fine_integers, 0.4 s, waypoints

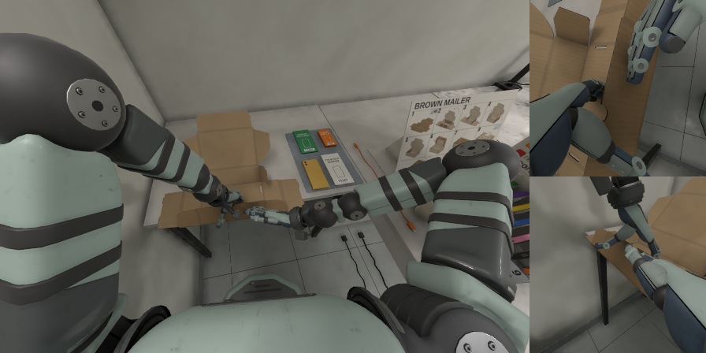R 294 -7 798, -44 58 -68, 78 62 2, 25, tips 46 87 62, 22 121 81, 4 129 85, -15 124 76. L 382 91 777, -31 16 -94, -83 43 35, 81, tips 13 31 89, 18 -110 90, 4 -106 93, -10 -111 88. Base. Head -5 54. Camera 124 -7 1340, 58 -5 -81, -8 -100 0
29369,-684,79766,-10218,-21380,-4752,2464,4628,8742,6228,2218,12077,8116,374,12854,8547,-1545,12397,7617,38157,9099,77671,15118,-24990,-4547,8060,1318,3120,8866,1805,-11046,8977,390,-10606,9318,-1030,-11132,8769,0,0,0,-801,9477

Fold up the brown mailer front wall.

26558,-7716,77789,-10093,-21372,-4844,2518,4635,8740,6225,2214,12085,8107,372,12915,8489,-1854,12510,7642,37429,9149,76709,15582,-24579,-4595,8060,1284,3047,8939,1770,-10993,8936,239,-10817,9472,-1047,-11065,8717,16,-6,-2,-798,9478
